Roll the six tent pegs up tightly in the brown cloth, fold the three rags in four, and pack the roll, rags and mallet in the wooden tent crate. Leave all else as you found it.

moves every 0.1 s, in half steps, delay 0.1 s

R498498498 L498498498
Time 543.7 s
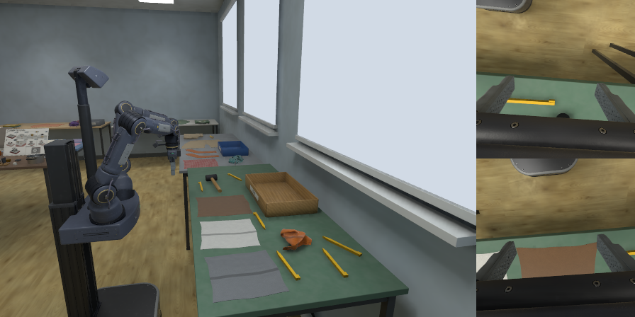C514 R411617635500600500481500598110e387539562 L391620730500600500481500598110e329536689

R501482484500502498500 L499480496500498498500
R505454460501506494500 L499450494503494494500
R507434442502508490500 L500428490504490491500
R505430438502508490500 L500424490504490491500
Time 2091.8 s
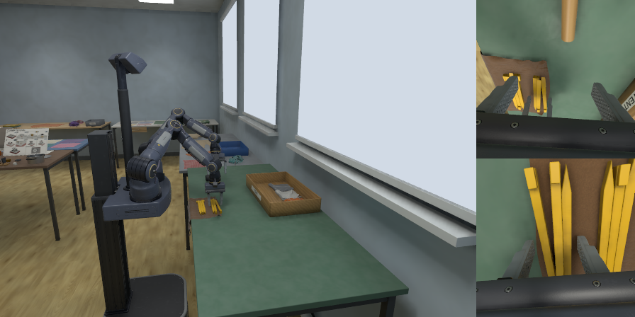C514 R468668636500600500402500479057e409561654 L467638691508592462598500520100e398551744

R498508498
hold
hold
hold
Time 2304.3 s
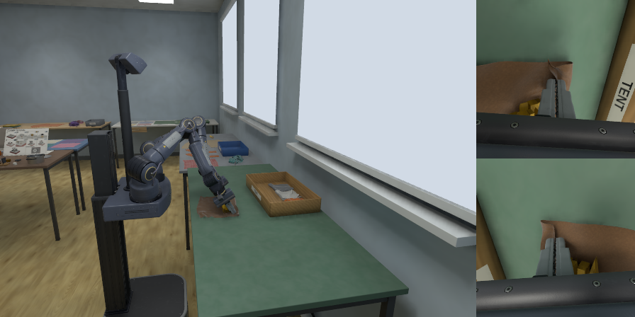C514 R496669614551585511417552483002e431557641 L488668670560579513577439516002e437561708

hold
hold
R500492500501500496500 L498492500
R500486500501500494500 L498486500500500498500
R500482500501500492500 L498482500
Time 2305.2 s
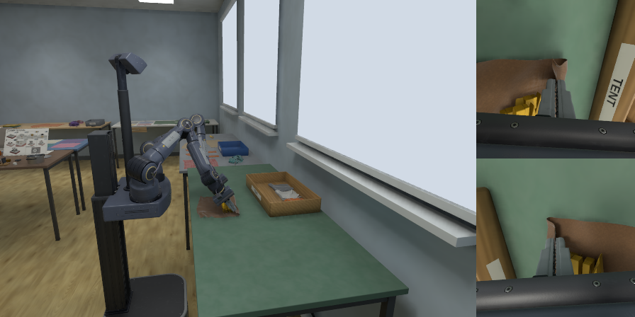C514 R496664614557581512421559484002e427557643 L488664670562577513576436516002e435558709

R492486499503500486500 L490484498502500490500
R492484497505500485500 L490484500502500488500
R492486497505500485500 L490486498502500488500
R491490496503500486500 L488490498502500490500
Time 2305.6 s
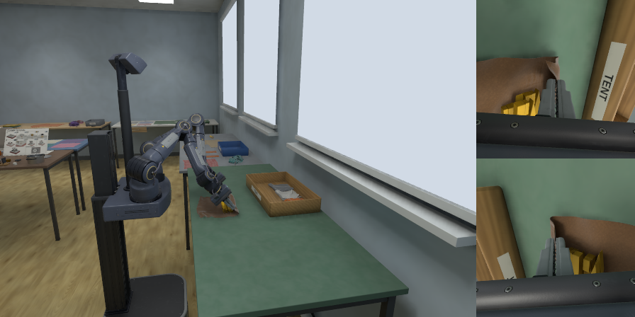C514 R495661614565575514427567485002e423561648 L486661670568572514571431515002e435557709

R489494496503500486500 L486496497502500490500
R487496496503500486500 L484498497502500488500
R487498496503500486500 L484498497504500489500
R485498495503500486500 L484496497504500489500
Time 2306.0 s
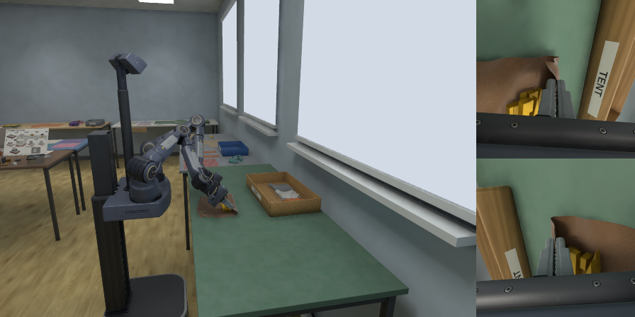C514 R493660613572568515434574486002e420567653 L483660670573567515565425514002e436559709

R487496496502500488500 L487496496502500490500
R491498496501500492500 L491498496501500494500
hold
hold
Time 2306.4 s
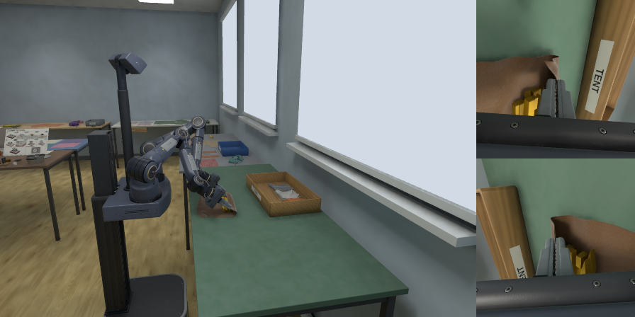C514 R491660612577562515439578487002e417573656 L481660669577562516561422513002e437561707

hold
R496498497500498498500 L496498499501500496500
R495498495501498494500 L492498501501500494500
R493500495501500494500 L490500500501498494500
R491500496503500494500 L490502500501498494500
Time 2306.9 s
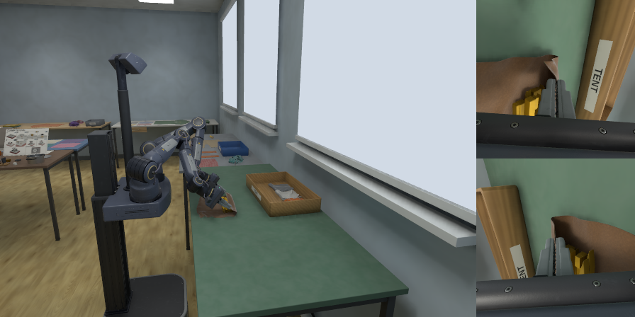C514 R490660612578561516441579487002e417575657 L480660669578561516559420512002e438562707

R491500496503500494500 L490502498501500494500
R493500495501500494500 L492500499501500492500
R493502495501500494500 L492500499501500492500
R491502496501500494500 L492500499501500494500
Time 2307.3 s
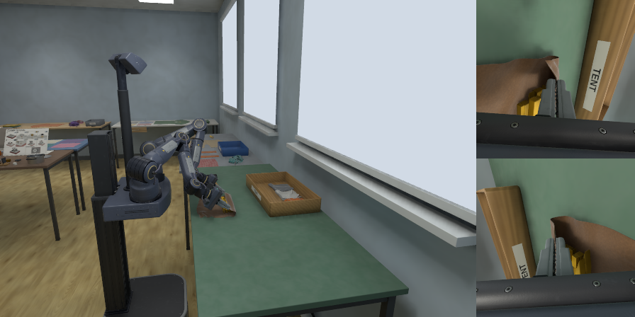C514 R489660611580557517444582488002e417579658 L479660669581557517555418512002e440565706

R492502497501500494500 L492500499501500494500
R492502497501500494500 L490502498503500494500
R492502497501500494500 L490504498503500494500
R492502499501500494500 L492504499501500494500
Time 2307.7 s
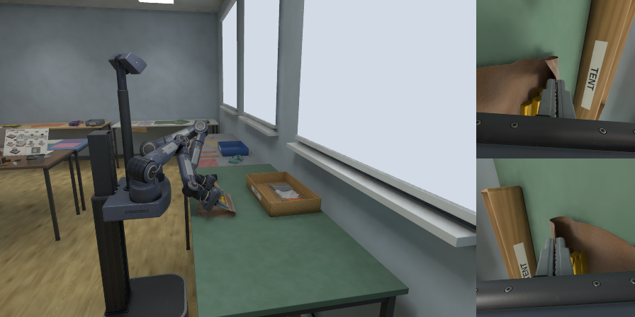C514 R488661611582554517447584489002e416583659 L477661669583553517552415511002e441568705

R492502499501500494500 L492502497501500494500
R492502497503500494500 L492502497501500496500
hold
R496500497 L496500499500500498500
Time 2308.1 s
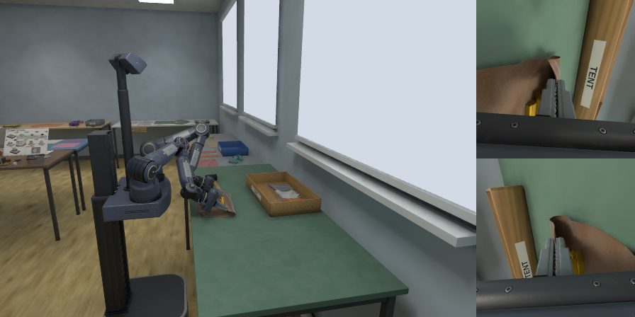C514 R486662611585550518451586490002e415587660 L476661669585550518549413511002e443571703

L498498500
hold
hold
R496500499 L496500497
R492500499 L494500499500500502500
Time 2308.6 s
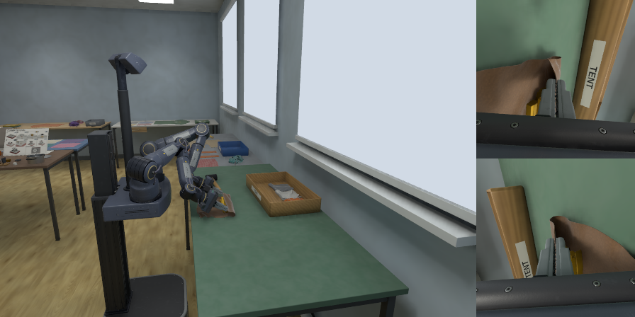C514 R486662610585550518451587490002e416587660 L476662669585549518548413511002e443571703

R491500496498500502500 L492500499
R492498497 L492498499500500502500
R492498497 L492500497500500502500
R492500499500500502500 L492500497500500502500
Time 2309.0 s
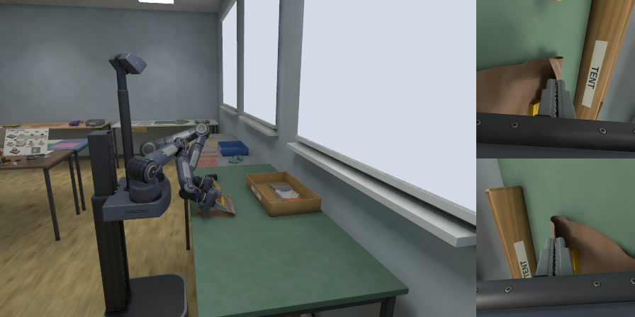C514 R485662610584551518450586489002e415587660 L474662669584551518550414511002e443571703

R492502499 L492500497500500502500
R492500497 L492500499500500502500
R491500496 L492500499
R491500496500500502500 L492500499500500502500
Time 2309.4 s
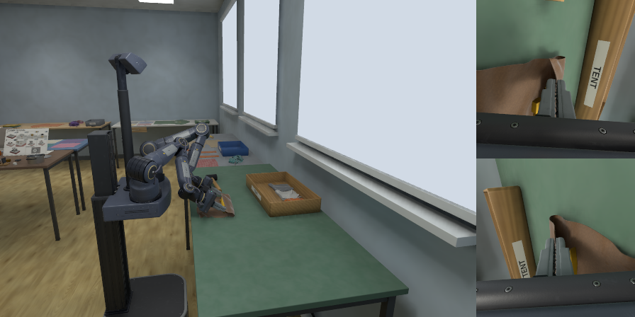C514 R483662610584552518449585489002e415587660 L473662669583552517551415511002e443571703

R491500496 L494500497
R492500497500500502500 L494498497500500502500
R492500499500500502500 L492500499
R492500499 L492500499500500502500
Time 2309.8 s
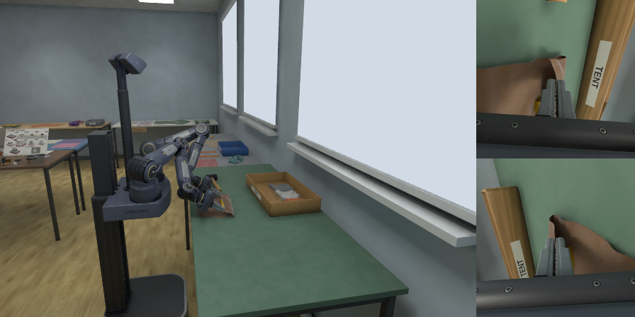C514 R482663610583553517448585489002e414586660 L472662668583553517552416511002e443570703

hold
R496500497
hold
hold
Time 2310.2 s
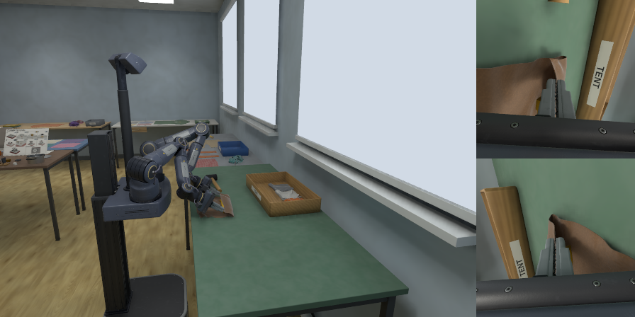C514 R481663609583554517448584489002e414586660 L471663668582554517553416512002e443570703

hold
hold
R496500499500500502500 L496500499502500502500
R494500497499500504500 L492500497501500504500
R494500497499500506500 L491500496499500504500
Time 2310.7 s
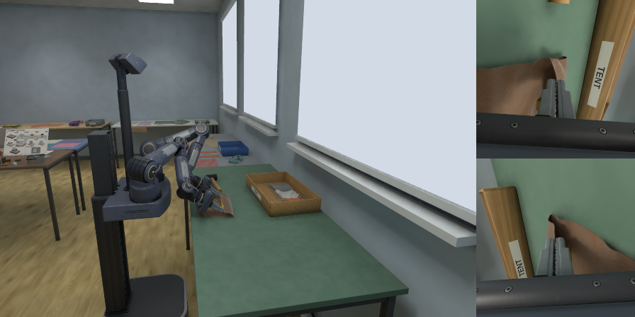C514 R481663610582555517447584488002e414586660 L471663668582555517554417511002e443570703

R492500497499502506500 L492500497499500504500
R492500499499502506500 L492500499499500506500
R492502499499500506500e498494500 L492500499499500506500
R494502497499500506500 L492502499499500506500
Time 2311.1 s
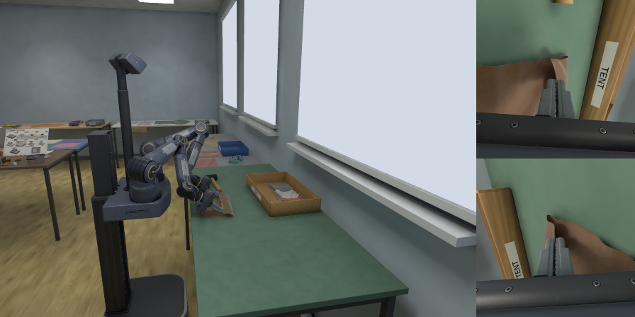C514 R479663609580558516443581488002e414583660 L470663668579558517557419512002e442569704

R494502497499500504500 L492502497499500504500
hold
R496498497500500502500
hold
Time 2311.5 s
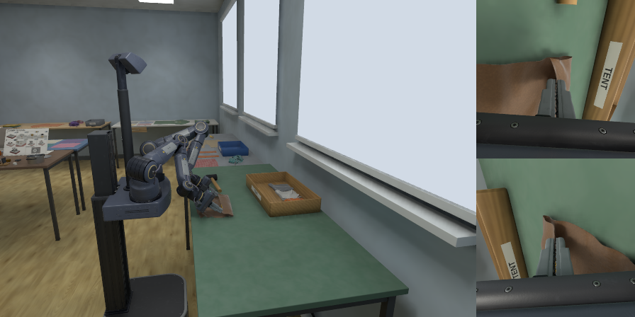C514 R479664609578561516441580488002e414582660 L469663668578560516559420512002e442568704

hold
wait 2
R498502500 L496502499499500504500
R496504499500500502500 L496504499499500506500
R496504497499500504500 L496504499499500506500
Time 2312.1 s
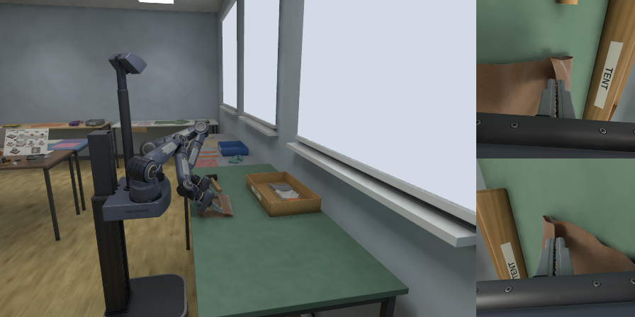C514 R479664609578561516440579487002e414582660 L469664668577561516560421512002e442568704

R496504497499500506500 L496504499499500506500
R496504497 L496504499499500506500
R496504497499500504500 L496504501499500506500
R496504497499500506500 L498506500499500506500
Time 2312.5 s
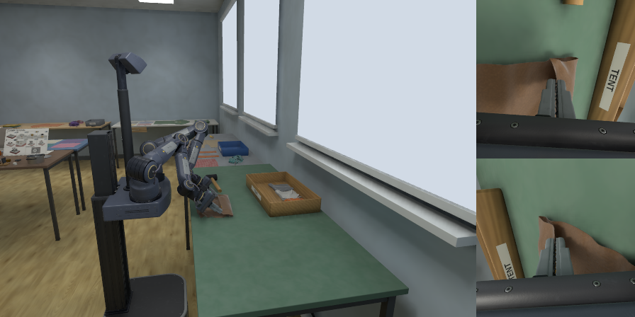C514 R478665609576564516438577487002e415581659 L468665668575565516563424513002e441567705

R496504497499500506500 L498506500499500506500
R498506498499500506500 L498504500499500506500
R498506500499500506500 L498504500
R498504500499500506500 L500506500499500504500
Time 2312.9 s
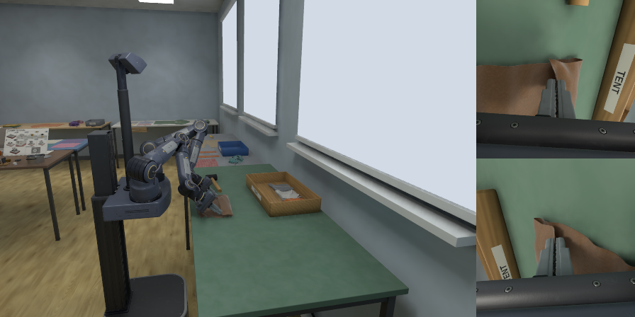C514 R478666609573567515435574486002e416579658 L468666668572568515567427514002e440566707

R498504498499500506500 L500506500499500506500
hold
hold
R498500500
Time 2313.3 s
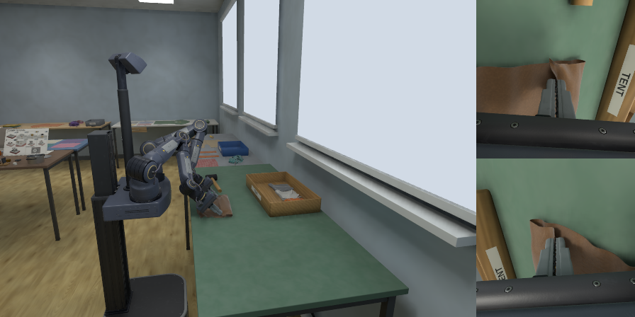C514 R478667609570570515432572486002e417577657 L468667668570570514569429514002e440566707

hold
hold
hold
hold
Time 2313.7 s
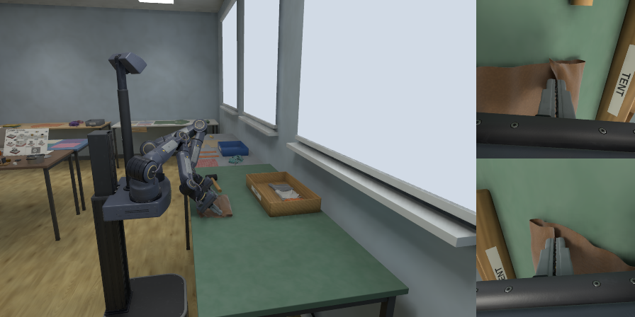C514 R478667609570570515432572486002e417577657 L468667668570570514569429514002e440566707

R498498498500500500510 L498498498500500500510
R498496498500500500511 L498496498500500500511
hold
R498496498 L498496500
hold
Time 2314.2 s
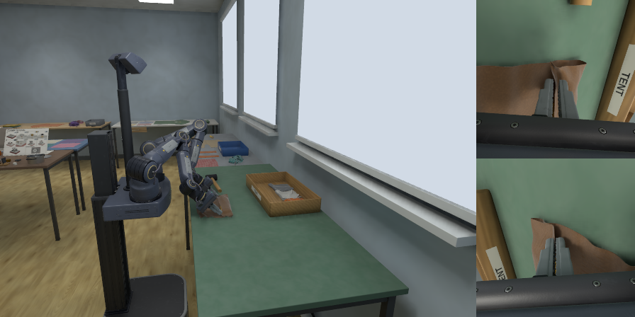C514 R478667609570570515432572486004e417577657 L468667668570570514569429514012e440566707

hold
hold
R498498500
R494496499 L494496497
R490494498 L491494496
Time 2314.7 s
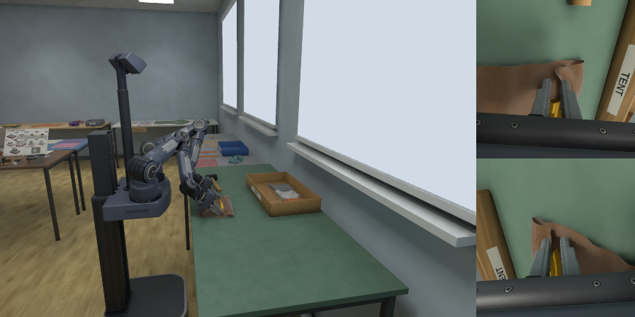C514 R478667609570570515432572486013e417577657 L468667668570570514569429514013e440565707

R488494498 L489492496
R489494496 L486492497
R489494496 L486492497
R489494496 L489494496
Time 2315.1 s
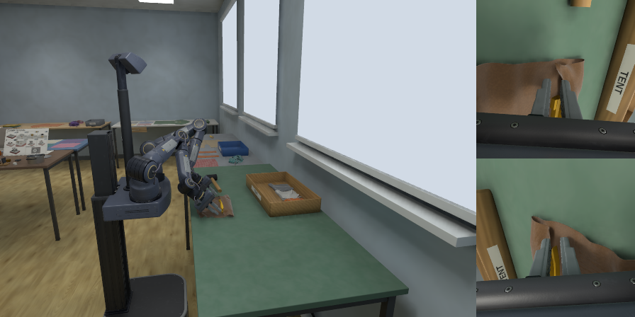C514 R476666608570570515432572486013e416576657 L466665667570570514569429514013e439564707

R492496499 L494496497
hold
R498498498
hold
R498498498500500500503 L498498500500500500503
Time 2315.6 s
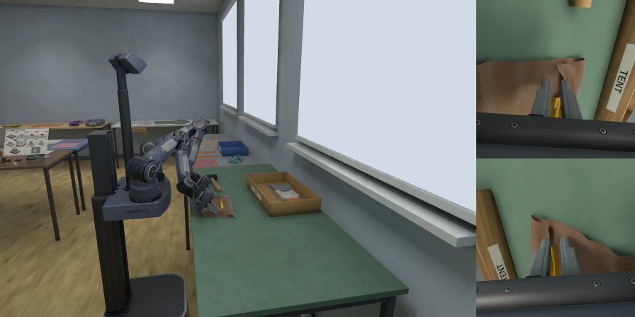C514 R475665608570570515432572486013e416575657 L465665667570570514569429514013e439564707

R494494497499500508500 L494494499501500506500
R491490496497502514505 L491490496497500514505
R489486496497502518500 L489486496497500518500
R488488498496500520503e498440475 L486486497496500520503
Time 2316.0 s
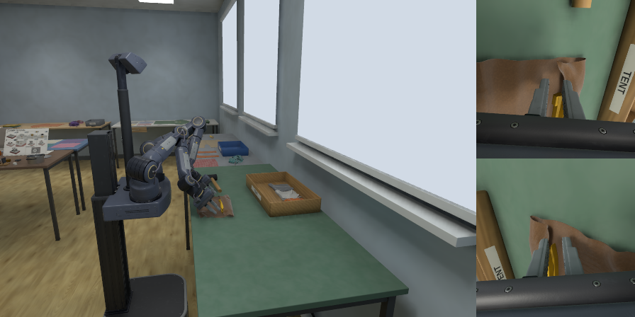C514 R473664608566574513427567485018e416570656 L464664667565575513573433515018e438561707

R490486498496500520500e500438469 L486486497496500520500
R491486496497500518500 L489488496497500518500
R491486496497500518500 L489488496497500518500
R491488496496500520504 L489486496497498518504
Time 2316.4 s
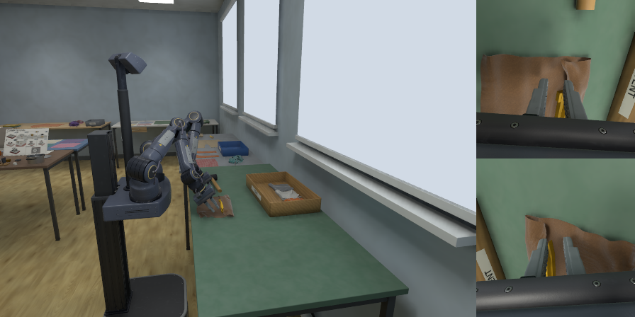C514 R471661607554583511419556484021e416557650 L461661666554583512582445516021e432553710

R489488496494500519500 L486486497497498518500
R489486496495500517500 L489486496495500517500
L492490497
hold
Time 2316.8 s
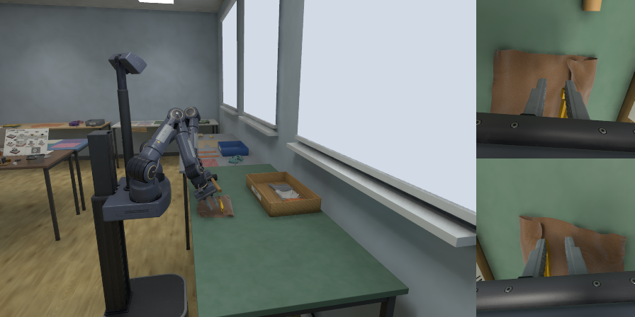C514 R470658607543590509412544482025e417543639 L459658666543590509588456518025e427547711

hold
hold
R501492514500502510511 L490500498501502506503
R507486528499504518522e513434417 L484500497500502512506
R515480529497504516500e517438410 L484498497497502514500
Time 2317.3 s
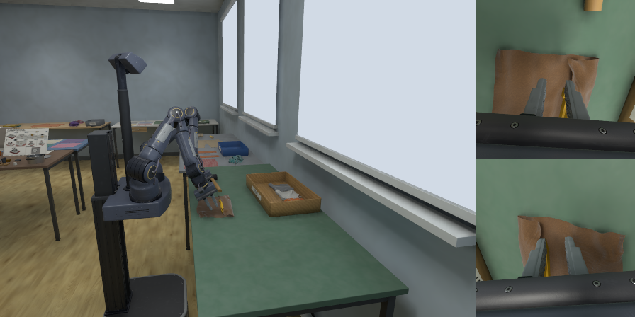C514 R470658608540591508410541482025e417539634 L458659666541591509589458518025e426546711

R516482525498502512500e509464441 L486500497498502512500
R516482525498502512532e493494493 L486500499498502512503
R513482529497502516500e473522550 L484498499497502514500
R513480531496504520514e468538575 L482498499497502514500
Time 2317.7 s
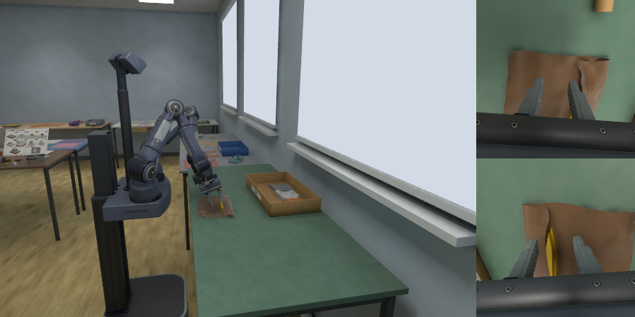C514 R474654614531595506406531484054e418531623 L456659666533594507593467517034e424545712

R512480533496504522500 L480498496497502514500
R512482533496504520507 L480498496497502516505
R512490533497502516500 L482500497497502516500
R514498535498502512506 L482500497497502514503
